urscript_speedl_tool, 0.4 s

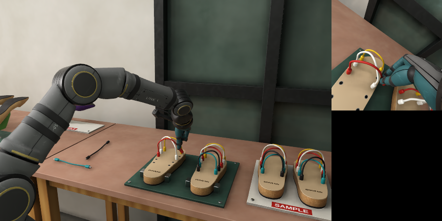R 45 366 892, -19 98 8, 48 3 87, 0, tips 11 36 105, 13 48 107, 5 38 53. Base. Camera 454, 0 26 97, 100 1 0

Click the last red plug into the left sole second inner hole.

speedl(in_tool([-0.018, -0.046, 0.017, -0.03, -0.62, 0.34]), a=5)
rq_move(255)
set_thumb([0.003, 0.024, -0.015])
set_index([0.003, -0.022, -0.015])
set_middle([0.000, 0.000, 0.000])
set_base([0.000, 0.000, 0.000])
